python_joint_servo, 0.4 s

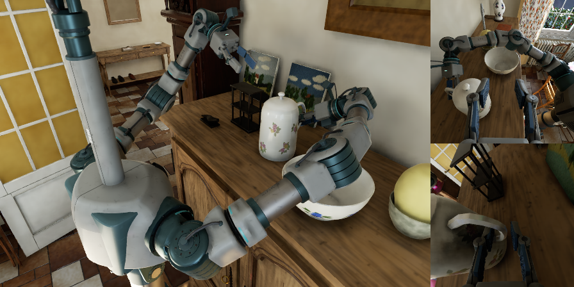R joints 119 28 -125 52 -3 77 -49, 622 -131 1436, 1 83 -55, 86 -29 -42, 30. L joints 104 14 -38 69 -61 91 -22, 436 -31 1659, -16 -87 -46, -98 18 1, 46. Torso joints 570. Base. Camera -233 -557 1899, 61 61 -51, 69 -73 -4
right.servo_j([2.079, 0.495, -2.174, 0.903, -0.058, 1.345, -0.859])
right.gripper.move(0.030)
left.servo_j([1.809, 0.241, -0.660, 1.205, -1.059, 1.593, -0.383])
left.gripper.move(0.046)
torso.move(0.570)
base.move(0.000, 0.000, 0.000)

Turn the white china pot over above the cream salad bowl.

right.servo_j([2.077, 0.488, -2.175, 0.892, -0.061, 1.352, -0.857])
right.gripper.move(0.000)
left.servo_j([1.808, 0.241, -0.660, 1.203, -1.059, 1.593, -0.386])
